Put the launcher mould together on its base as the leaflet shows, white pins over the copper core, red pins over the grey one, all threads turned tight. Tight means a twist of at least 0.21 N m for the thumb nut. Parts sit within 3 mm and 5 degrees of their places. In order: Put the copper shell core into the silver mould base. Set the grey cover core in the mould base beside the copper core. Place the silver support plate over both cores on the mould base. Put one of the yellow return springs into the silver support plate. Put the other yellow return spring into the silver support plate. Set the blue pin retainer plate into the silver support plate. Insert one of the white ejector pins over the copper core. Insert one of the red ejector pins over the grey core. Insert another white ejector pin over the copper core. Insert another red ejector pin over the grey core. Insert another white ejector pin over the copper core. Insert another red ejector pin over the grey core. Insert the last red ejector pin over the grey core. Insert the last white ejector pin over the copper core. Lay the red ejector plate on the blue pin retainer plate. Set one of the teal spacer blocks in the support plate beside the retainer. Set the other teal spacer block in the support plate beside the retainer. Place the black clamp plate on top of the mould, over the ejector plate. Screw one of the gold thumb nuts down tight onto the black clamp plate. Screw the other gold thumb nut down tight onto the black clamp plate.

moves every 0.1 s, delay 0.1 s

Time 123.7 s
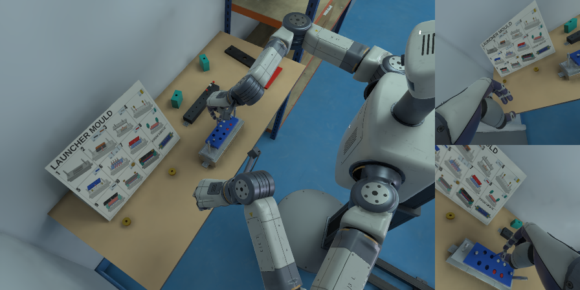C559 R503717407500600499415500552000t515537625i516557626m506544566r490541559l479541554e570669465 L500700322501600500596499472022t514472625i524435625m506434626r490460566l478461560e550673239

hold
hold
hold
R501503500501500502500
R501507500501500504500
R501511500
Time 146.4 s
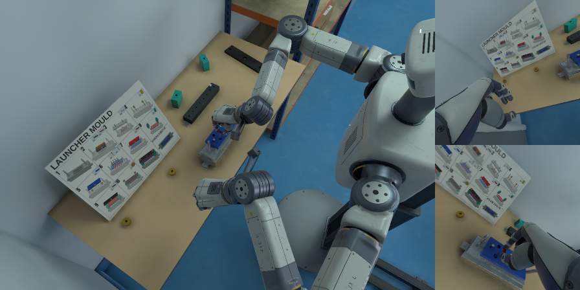C559 R506724397492600504415491552000t516536624i516557626m506544568r491541560l479540555e565667458 L500700323501600500596499472022t514472625i524435625m506434626r490460566l478461560e550672239

R501505500
R500511500
R500517500
R500519500e499506499
R500517500e499505498
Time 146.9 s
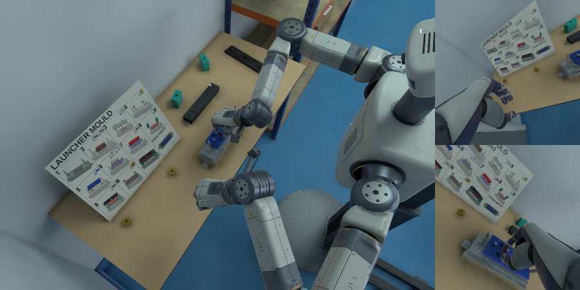C559 R506730397492600504415491552000t516536624i516557626m506544568r491541560l479540555e565670458 L500700323501600500596499472022t514472625i524435625m506434626r490460566l478461560e550672239

R500511500t499503499i500496498e499504498
R500505500t500501500i500499500e500503500
Rt500499500i500501500e500501500
Rt501497500i500503500
Rt501495500i500505500
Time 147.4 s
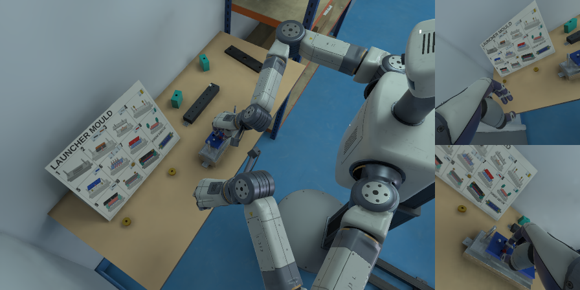C559 R506733397492600504415491552001t516534624i516558626m506544568r491541560l479540555e565671457 L500700323501600500596499472022t514472625i524435625m506434626r490460566l478461560e550672239

R500500500t500495500i499507500m500500502r500500502l500500502
Rt499498500i499504500m500499503r500499503l500499503
Rm500499504r500499504l500499504
Rm500500502
Rm500500502r500500502
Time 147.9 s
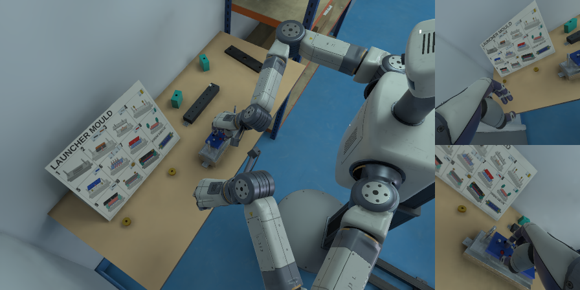C559 R506733397492600504415491552008t515530624i515563626m506543572r491540565l478539559e565671457 L500700323501600500596499472022t514472625i524435625m506434626r490460566l478461560e550672239

Rm500501502
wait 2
R500494501r499500501l500500501
R499488504
R497486515500500499500
R496489527
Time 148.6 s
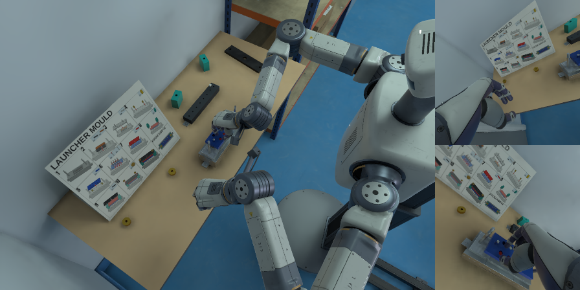C559 R506730398492600504415491552008t515530624i515563626m506544574r490540566l478539560e566669459 L500700322501600500596499472022t514472625i524435625m506434626r490460566l478461560e550672239

R494496542499501499500
R493502550499500499500l501500500e523498530
R492506555499500498500e526500531
R492506554499500498500e525499527
R492507555499500498500e526502526
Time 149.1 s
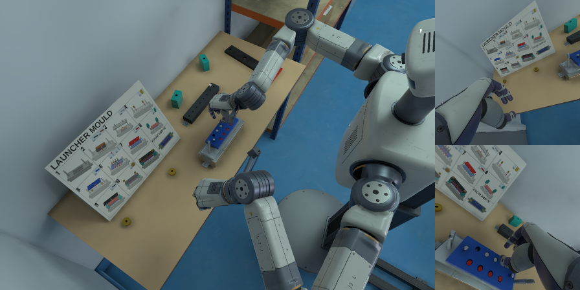C559 R502730421495600503415494552008t515530624i515563626m506544574r490540566l479539560e577668474 L500700323501600500596499472022t514472625i524435625m506434626r490460566l478461560e550672239

R492506554499500499500e524501522
R492507554499500499500e522502519
R492507555499500498500e521502517
R492507555e519502515
R492506554499500499500
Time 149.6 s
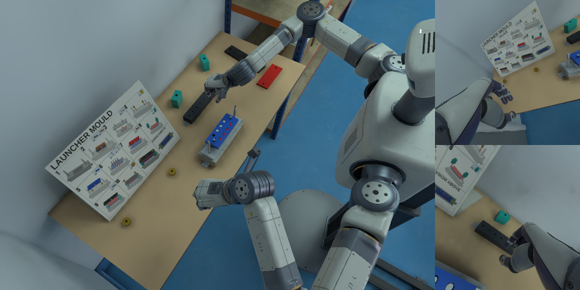C559 R498733448498600501415498552008t515530624i515563626m506544574r490540566l479539560e588669483 L500700323501600500596499472022t514472625i524435625m506434626r490460566l478461560e550672239

R492506551499500499500
R493505545
R495504533500500499500
R497503521
R498501510
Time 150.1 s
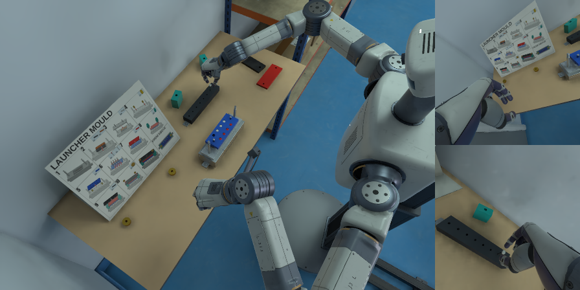C559 R495736469500600500415500552008t515530624i515563626m506544574r490540566l479539560e593671486 L500700323501600500596499472022t514472625i524435625m506434626r490460566l478461560e550672239

hold
hold
hold
R500504500
R500508500
R500513500
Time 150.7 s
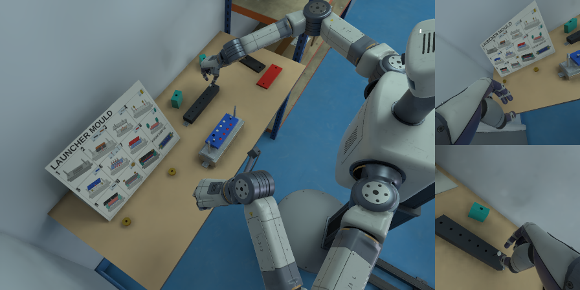C559 R494737472500600500415500552008t515530624i515563626m506544574r490540566l479539560e593672486 L500700322501600500596499472022t514472625i524435625m506434626r490460566l478461560e550672239

R500515500e499504499
R500514500e497503498
R500509500
hold
hold
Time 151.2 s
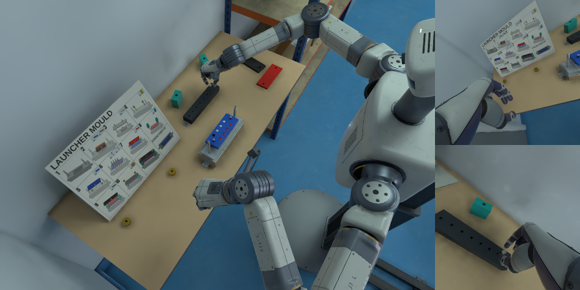C559 R494743472500600500415500552008t515530624i515563626m506544574r490540566l479539560e592674486 L500700323501600500596499472022t514472625i524435625m506434626r490460566l478461560e550671239

hold
Rt500505500i501493500
hold
R500500500t500505500i501493500
Rt500505500i501493499
Rt500502499i501496498
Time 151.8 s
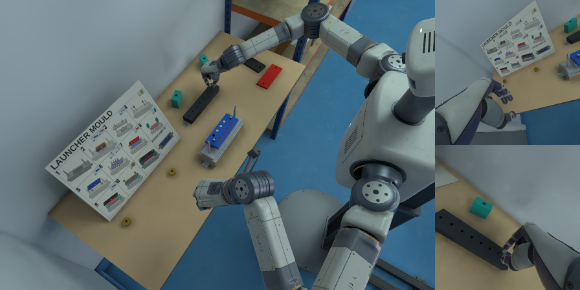C559 R495743472500600500415500552001t515534625i516558626m506544574r490540566l479539560e592674486 L500700322501600500596499472022t514472625i524435625m506434626r490460566l478461560e550671239

Rt500506498i501493497m500500497r500500497l500500498
hold
Rt501507498m500500497l501500497
Rm500500497r500500497
Rm500500497l501500498
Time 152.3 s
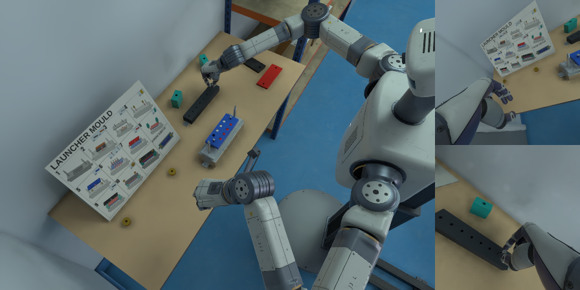C559 R494743472500600500415500552000t515535624i516556625m506544571r490540564l479539558e592674486 L500700323501600500596499472022t514472625i524435625m506434626r490460566l478461560e550671239

Rt501505499i501495499m500500497r500501497l500500498
R500499500l500501498
R500493500
R500486500
R500478500
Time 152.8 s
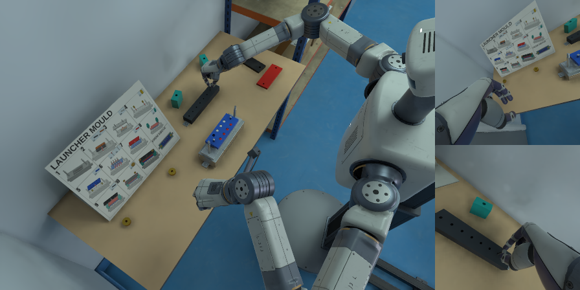C559 R495741472500600500415500552000t515535625i516556626m506544568r490541560l479540554e592673486 L500700323501600500596499472022t514472625i524435625m506434626r490460566l478461560e550671239

R500474497
R501477486
R501485472
R502488457e488491492
R502487449e484491489
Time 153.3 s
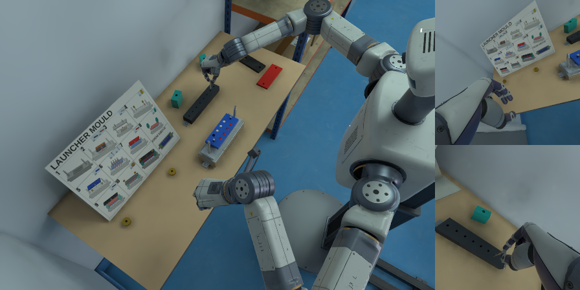C559 R495731464500600500415500552000t515535625i516556626m506544568r490541560l479540554e591669485 L500700323501600500596499472022t514472625i524435625m506434626r490460566l478461560e550671239

R503485444e481489486
R503486444e478493483
R503485444e476491480
R503485443e476490478
R503485443
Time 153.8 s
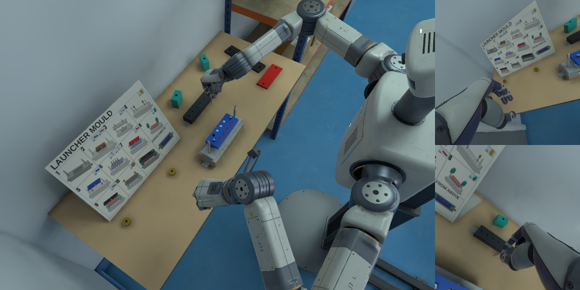C559 R497724437500600500415500552000t515535625i516556626m506544568r490541560l479540554e580664476 L500700323501600500596499472022t514472625i524435625m506434626r490460566l478461560e550672239

R503485443
R503484444
R504487446e476490469
R503491455
R502496465
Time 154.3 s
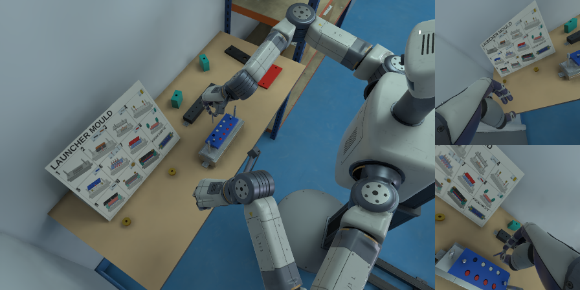C559 R499717409500600500415500552000t515535625i516556626m506544568r490541560l479540554e568660462 L500700323501600500596499472022t514472625i524435625m506434626r490460566l478461560e550672239

R501504480
R500510492
R500509499
R500504500
hold
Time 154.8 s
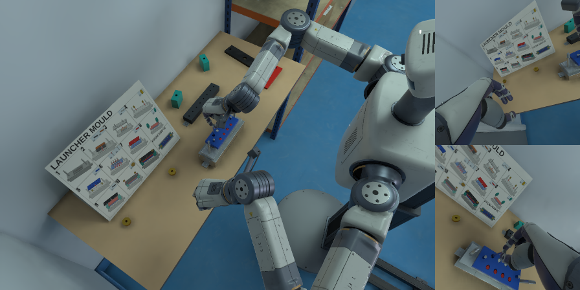C559 R499719401500600500415500552000t515535625i516556626m506544568r490541560l479540554e566661458 L500700323501600500596499472022t514472625i524435625m506434626r490460566l478461560e550672239

hold
R500504500
R500508501499500501500
R501510501
R501509501
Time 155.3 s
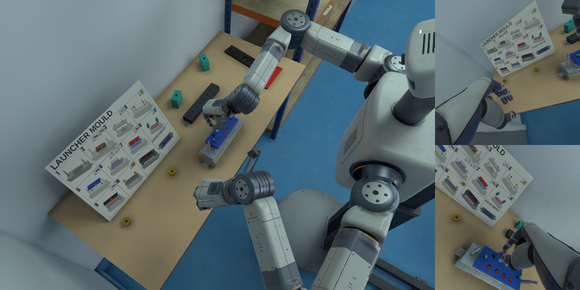C559 R499721401500600499415500552000t515535625i516556626m506544568r490541560l479540554e566663459 L500700322501600500596499472022t514472625i524435625m506434626r490460566l478461560e550672239

R500506500
hold
hold
hold
R500506500
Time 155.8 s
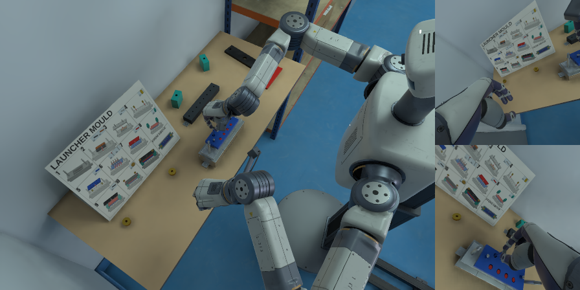C559 R499723401499600499415500552000t515535625i516556626m506544568r490541560l479540554e566664459 L500700322501600500596499472022t514472625i524435625m506434626r490460566l478461560e550672239

R500512500
R500519500
R500522500e499509499
R500520500
R500514500t501504499i500496499
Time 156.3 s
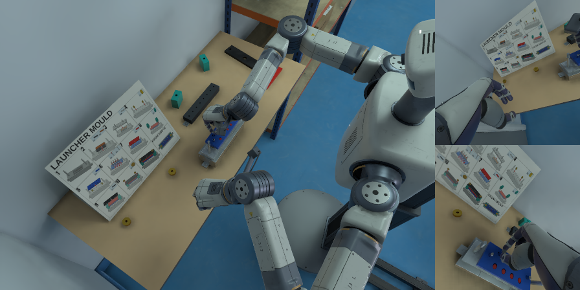C559 R499731401500600499415500552000t515535625i516556626m506544568r490541560l479540554e565668458 L500700323501600500596499472022t514472625i524435625m506434626r490460566l478461560e550672239

R500507500t500501500i500499500
Rt500499500i500501500
Rt500497500i500503500
Rt500495500i500505500
Rt500495499i499507499m500500502r500500502l500500502
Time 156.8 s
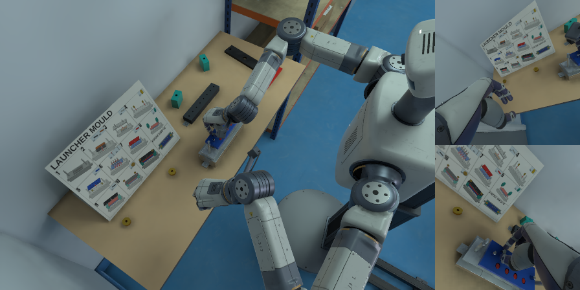C559 R499733401499600499415500552003t515533625i516558626m506544568r490541560l479540554e565669458 L500700323501600500596499472022t514472625i524435625m506434626r490460566l478461560e550672239

Rt500498500i499504500m500499504r500500503
Ri499502500m500500505r500501503l500500503
Rt500501500m500499503r500500502
Rm500500502r500500502l500500502
Rm500500502
Rr500500502
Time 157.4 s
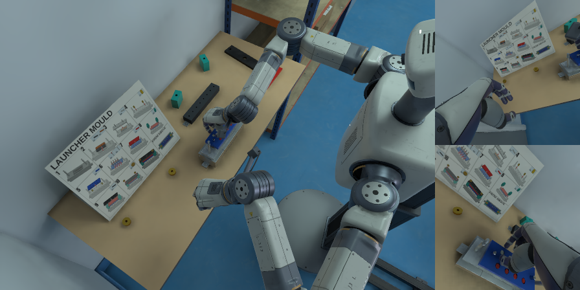C559 R499733401499600499415500552008t515530624i515563626m507543574r490541565l478540559e565669458 L500700323501600500596499472022t514472625i524435625m506434626r490460566l478461560e550672239

Rl501499501
Rr500499501
R500499500
R500496500
R500494500
R500494500
R500495500
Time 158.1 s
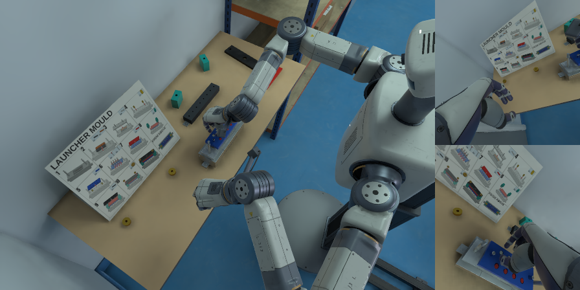C559 R499732401499600499415500552008t515530624i515563626m507543574r490540566l479539559e565668458 L500700323501600500596499472022t514472625i524435625m506434626r490460566l478461560e550672239

hold
hold
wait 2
Rt500496501i500506501m499500504
Rt499483503i499520502m499504521
Rt500468501i505532501m498525542
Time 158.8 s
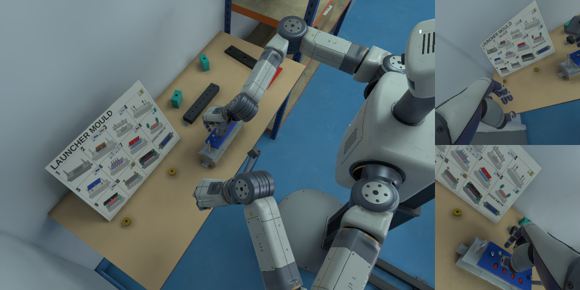C559 R499731401499600499415500552011t515528625i515567627m506543577r490540566l479539559e565668458 L500700323501600500596499472022t514472625i524435625m506434626r490460566l478461560e550672239

Rt500464498i507530499m499549545
Rt501473496i507523496m500556528
Rt500486497i505512497m502535508
Rm502519500
hold
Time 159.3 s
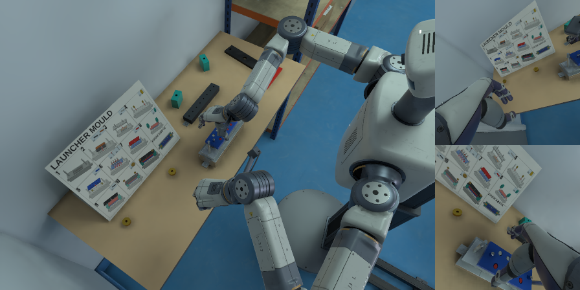C559 R499731401499600499415500552096t515488623i523605624m506602626r490540566l479539559e565668458 L500700323501600500596499472022t514472625i524435625m506434626r490460566l478461560e550672239

R500499500t500505501i500494501m500494500
R501494501t500516501i500488501m500489499
R503488503t500516501i500488500m500490499
R509487513t500512500i500493499m500490500
R516491524m500495500e515491521
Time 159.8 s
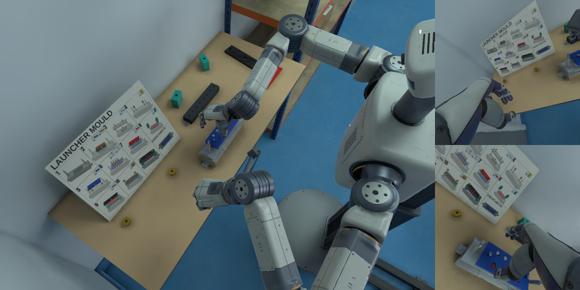C559 R501727403499600499415500552073t515504624i524592625m506593625r490540566l479539559e567666461 L500700322501600500596499472022t514472625i524435625m506434626r490460566l478461560e550672239

R524499536i500495500m500495500e525494533
R529505542500501500500t500504500i500498500m500499500e531497537
R532509546t500507500i500497500m500499500r500500497l500500498
R532510546t500499500m500499500r500500501l500500501
R531509546t500497500r500500501l500500501
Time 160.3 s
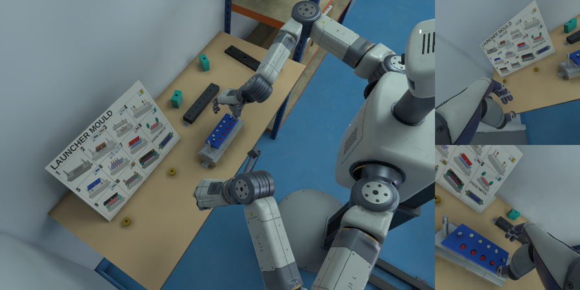C559 R513729422499600499415499553063t515510624i523588625m506589625r490540564l479539558e579665475 L500700323501600500596499472022t514472625i524435625m506434626r490460566l478461560e550672239

R531510546e545503532
R531510546e548502529
R531509546e550501526 Le500500500
R532509547500501499500e554504524
R532508546e555503520
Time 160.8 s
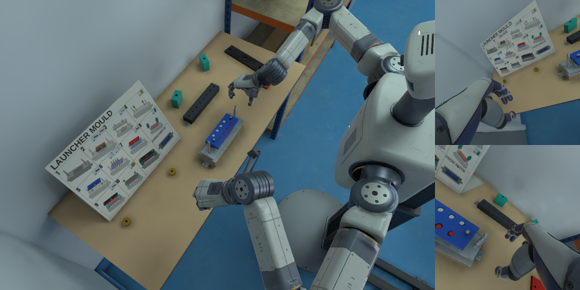C559 R528733445499600499415500553066t515506624i523588625m506588625r490540566l479539560e602667491 L500700322501600500596499472022t514472625i524435625m506434626r490460566l478461560e550673239

R533511546e555504515
R531509546
R531509546
R532510546501501500500
R532510546
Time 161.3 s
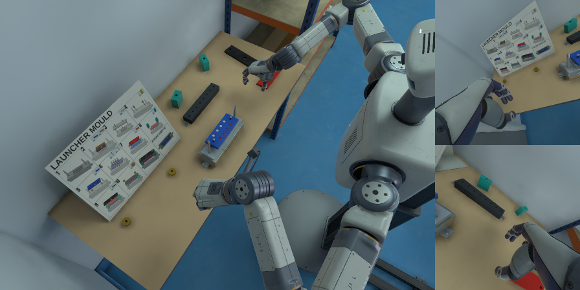C559 R546739471500600500416500554066t515506624i523588625m506588625r490540566l479539560e637669499 L500700323501600500596499472022t514472625i524435625m506434626r490460566l478461560e550672239

R532510546
R531509547
R531510545
R527514540500501500500
R522518532
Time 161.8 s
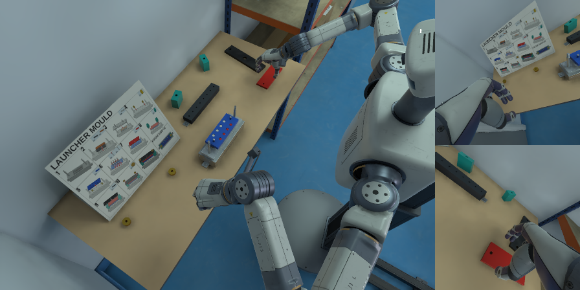C559 R560743491500600500416500554066t515506624i523588625m506588625r490540566l479539560e657671497 L500700323501600500596499472022t514472625i524435625m506434626r490460566l478461560e550672239

R514519520
R506516509
R501510502
hold
hold
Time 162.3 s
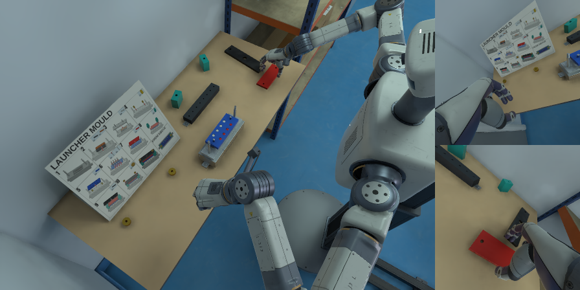C559 R565750499500600500416500555066t515506624i523588625m506588625r490540566l479539560e662672496 L500700323501600500596499472022t514472625i524435625m506434626r490460566l478461560e550672239

hold
R500503499
R500508499
R500513499
R500515500
R500513500
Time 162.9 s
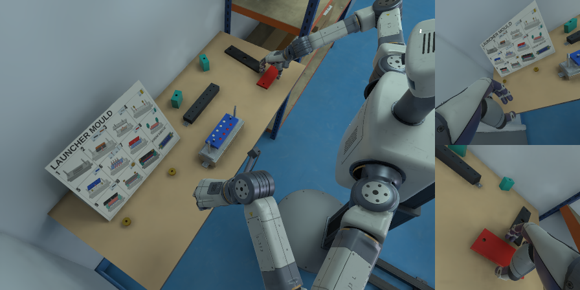C559 R565755498500600500416500555066t515506624i523588625m506588625r490540566l479539560e661672496 L500700323501600500596499472022t514472625i524435625m506434626r490460566l478461560e550672239

R500509500
hold
R500501500
hold
Rt500511500i500489500m500489500
Rt500506500i500498500m500497500r500500499l500500499
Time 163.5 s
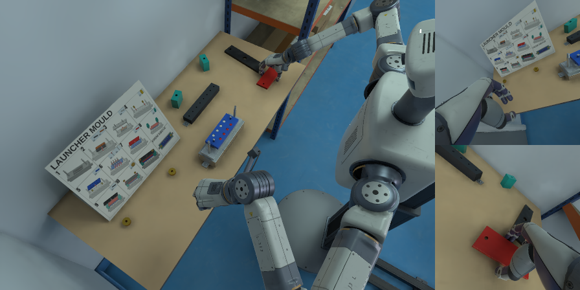C559 R565757498500600500416500555066t515506624i523587626m506588625r490540566l479539560e660672497 L500700323501600500596499472022t514472625i524435625m506434626r490460566l478461560e550672239

Rt501514499i500494500m500494499r500500497l500500497
Rt501519497i499493499m500493498l501500497
Rt501521497i499491499m500491498r500500497
Rt501522497i499487499m500487498r500500497l501501498
Rt501522496m500486498l501500498
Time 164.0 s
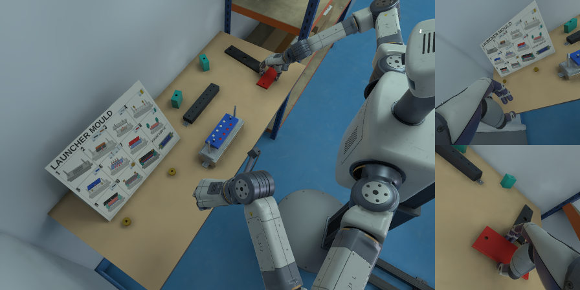C559 R565757498500600500416500555053t515515624i523583625m506583625r490540563l479539557e660672497 L500700323501600500596499472022t514472625i524435625m506434626r490460566l478461560e550672239

Ri499487499r500500497l500500498
Rt501523496r500500497l500500498
R500499500
R500494500r500501497l500501498
R500485500
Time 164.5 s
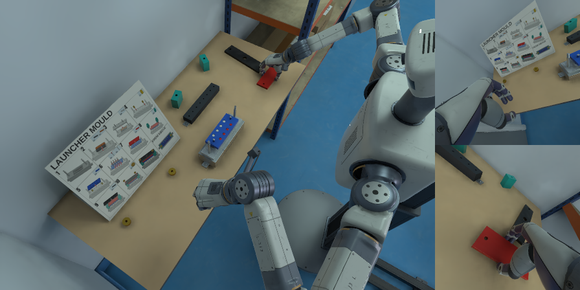C559 R565757498500600500416500555052t515514624i523582626m507582625r490540559l479540554e660672497 L500700323501600500596499472022t514472625i524435625m506434626r490460566l478461560e550672239

R498470497
R496457493r500501499l500501499
R490452484
R484455474
R477464464r499501499l500501499e474493507 Le499500500
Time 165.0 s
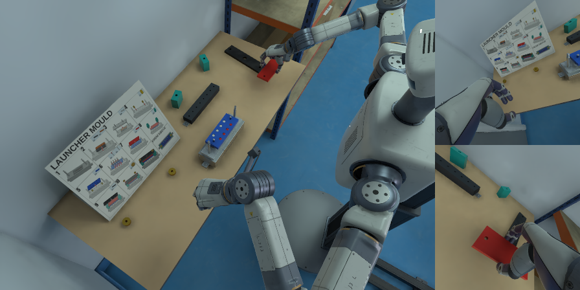C559 R561737492499600500417499555052t515514624i523582626m507582625r490541557l478541552e662671496 L500700323501600500596499472022t514472625i524435625m506434626r490460566l478461560e550672239

R472473458500499499500e462492509
R470480455e454491508
R470484454e449491506
R470484452e444489503
R470485453e444489500
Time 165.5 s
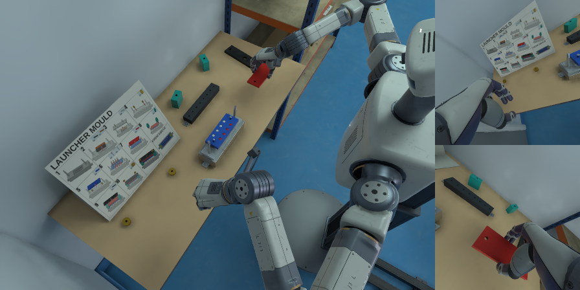C559 R548728473500600500416500554052t515514624i523582626m507582625r490542556l478542551e644667499 L500700323501600500596499472022t514472625i524435625m506434626r490460566l478461560e550672239

R470484452500499500500e443488496
R470484453e442487491
R469484453e442488487
R470485453e442489482
R470484452e444488478
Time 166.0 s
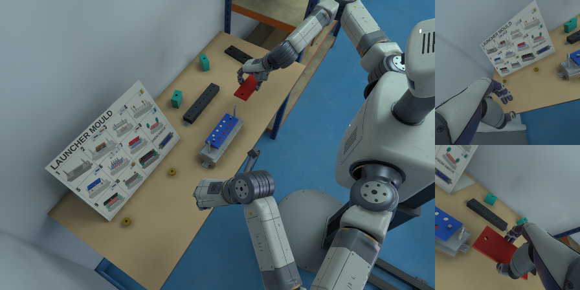C559 R533720449500600500416500554052t515514624i523582626m507582625r490542556l478542551e615661496 L500700323501600499596499472022t514472625i524435625m506434626r490460566l478461560e550673239

R470484453500499500500e447488474
R470484453e450489471
R470485453e453490468
R470486453e456491466
R471490454e459495464
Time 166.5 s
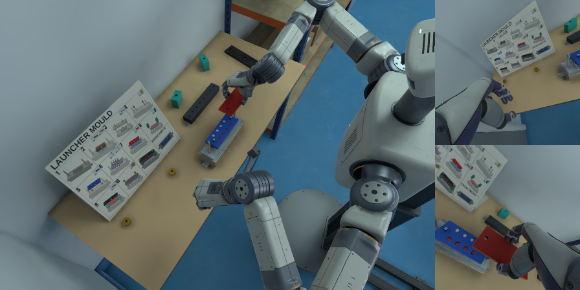C559 R517712422501600500415500553052t515514624i523582626m507582625r490542556l478542551e584655478 L500700323501600499596499472022t514472625i524435625m506434626r490460566l478461560e550673239

R473503456500499501500e462501463
R477519463e469508468
R485533476
R492538488
R498533496
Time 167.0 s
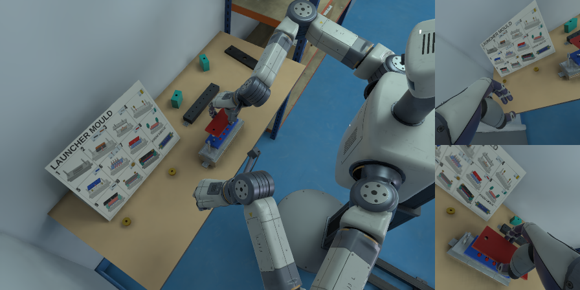C559 R507720407500600501415500552052t515514624i523582626m507582625r490542556l478542551e571658465 L500700322501600500596499472022t514472625i524435625m506434626r490460566l478461560e550673239

R500520499
R501509500
hold
hold
hold
R500500500501500500500
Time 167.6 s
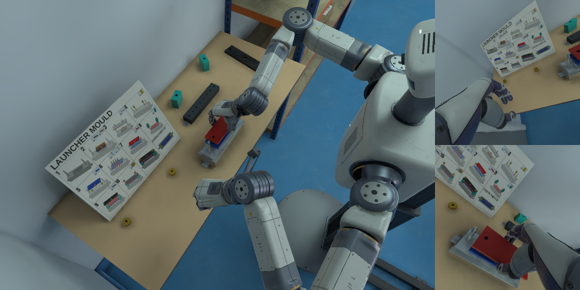C559 R507728406500600500415500552052t515514624i523582626m507582625r490542556l478542551e570664464 L500700323501600500596499472022t514472625i524435625m506434626r490460566l478461560e550673239

R500501500502500499500
R500503500503501499500
R501505500
R501507500502500500500
R501508500
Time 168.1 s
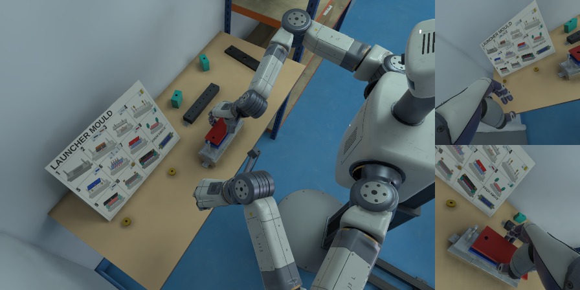C559 R507730406501600503415499553052t515514624i523582626m507582625r490542556l478542551e569664463 L500700322501600500596499472022t514472625i524435625m506434626r490460566l478461560e550673239

R500508500e498500497
R500508500t500518497i500491499m499491498r500501500e499502499
Rt500506500i500497500m500497500e500500500
Rt500499500i500501500m500501500r500499500 Le501498498
Rt500497500i500503500m500503500r500499500
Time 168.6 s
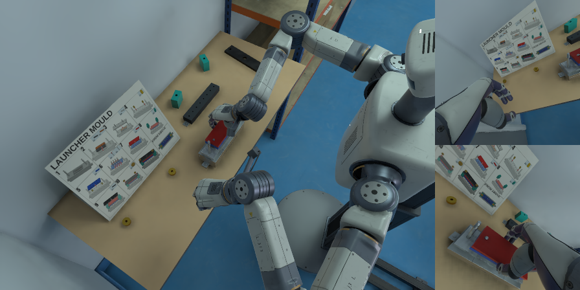C559 R507733406501600504415498553054t515513625i524582626m506582626r490543556l478542551e568666462 L500700323501600500596499472022t514472625i524435625m506434626r490460566l478461560e550672239

Rt500496500i500505500m500505500
Rt500493500i500506500m500506500r500499504l501498502
Rt500495500i500503500m500503500l501497504
Rr500499507l500499504
Ri500499500m500499500l500499503
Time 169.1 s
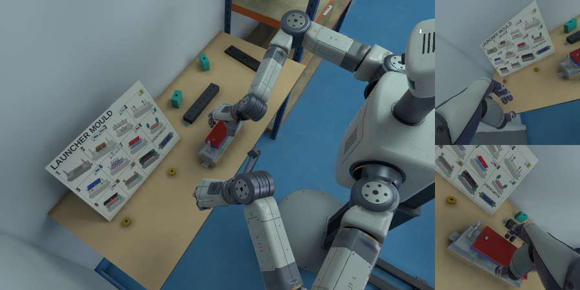C559 R507733406501600504415498553067t515506625i524588626m506588626r490541560l479540554e568665462 L500700322501600500596499472022t514472625i524435625m506434626r490460566l478461560e550672239

Rt500501500r500500504
Rr500500502l500500502
Rr500500502l500500502
Rr500500502
Rl501500502
R500497500
R500490501
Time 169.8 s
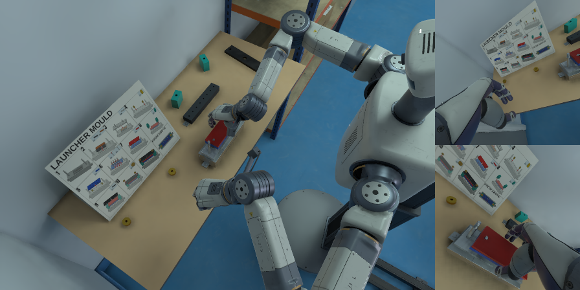C559 R507733406501600504415498553066t515507625i524587626m506587626r490540566l478540558e568665462 L500700322501600500596499472022t514472625i524435625m506434626r490460566l478461560e550672239

R498483507500501500500t500497500i500502500m500502500l500499501
R496477518499503500500
R494481533499505500500
R492492546500507500500
R491504554500509500500e518501521
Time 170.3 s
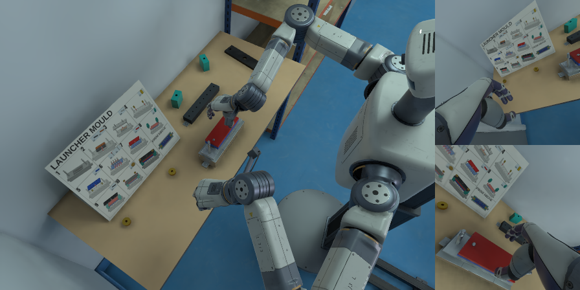C559 R506725413501600503417499556070t515504625i524589626m506589626r490540566l478539560e571661466 L500700322501600500596499472022t514472625i524435625m506434626r490460566l478461560e550672239

R490508557499509500500e519503521
R490508556499509500500e518505519
R490508556500509501500e516505516
R490508555500509501500
R490508556500509501500
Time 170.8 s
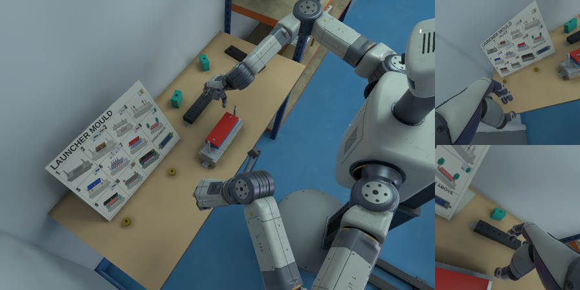C559 R500729444501600503428499569070t515504625i524589626m506589626r490540566l478539560e582664478 L500700323501600500596499472022t514472625i524435625m506434626r490460566l478461560e550672239

R490508556499508500500
R490508557500509500500e510505508
R490508556500509501500e506504505
R490508556500509501500
R490508556500509501500
